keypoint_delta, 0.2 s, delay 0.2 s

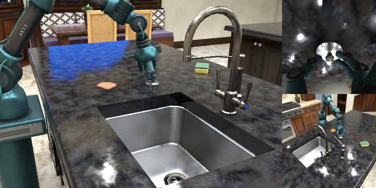R 49 377 1172, 25 97 3, -13 0 99, 29, tips 0 -25 144, 35 102 130, 12 22 147, -12 22 147, -35 103 129. Camera 1328, 0 37 93, 100 0 0

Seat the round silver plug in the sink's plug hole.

R500500500499500509501500492t500505500i500501499m500495500r500495500l500500500
